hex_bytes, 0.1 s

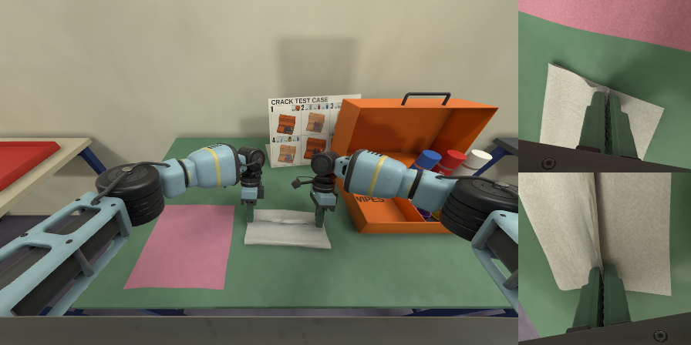R 201 529 302, -1 89 -46, 4 46 89, 2. L -30 527 322, -1 88 -47, 5 47 88, 3. Base. Head 0 44. Camera 549, 0 70 72, 100 0 0

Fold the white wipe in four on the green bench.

8048047FC8067F7805F43800800800800800800F42800800800800800
